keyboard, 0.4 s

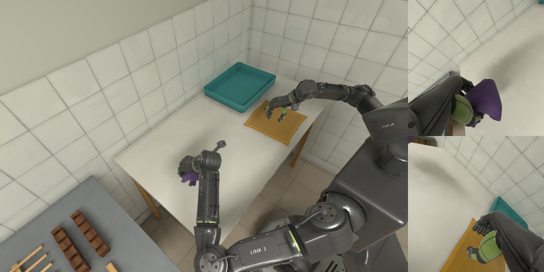R 300 770 784, 1 100 0, -85 1 53, 38, tips 15 20 125, 21 73 125, 4 73 125, -12 74 122, -28 76 109. L -95 793 496, -1 100 1, 80 1 -60, 26, tips 15 -25 124, 21 -65 125, 4 -66 125, -12 -60 122, -28 -63 110. Base. Camera 1722, -5 75 66, 100 6 0

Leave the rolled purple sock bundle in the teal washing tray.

R> a5 s4 x1 L> r6 x1
